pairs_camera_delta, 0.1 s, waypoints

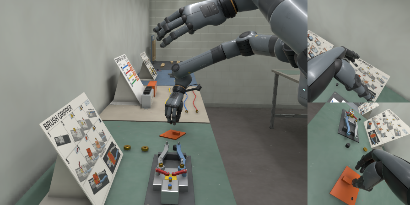R 103 87 1458, -2 97 24, -53 20 -82, 28, tips 16 25 124, 26 69 124, 6 69 124, -13 40 66. L 62 -194 829, -48 37 79, 80 -18 57, 96, tips 17 13 122, 29 -106 123, 6 -107 125, -18 -107 121. Base. Camera 505, 0 -97 -23

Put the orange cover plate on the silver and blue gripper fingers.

R: position x=+2 y=+19 z=+9 rotation rx=-0.1 ry=+0.3 rz=-0.6 grip=+1 thumb thumb_x=+0 thumb_y=+0 thumb_z=+0 index index_x=+0 index_y=+0 index_z=+0 middle middle_x=+0 middle_y=+0 middle_z=+0 ring ring_x=+0 ring_y=+0 ring_z=+0 | L: position x=+0 y=+0 z=+0 | base forward=-1 left=+0 turn_left=+0.0
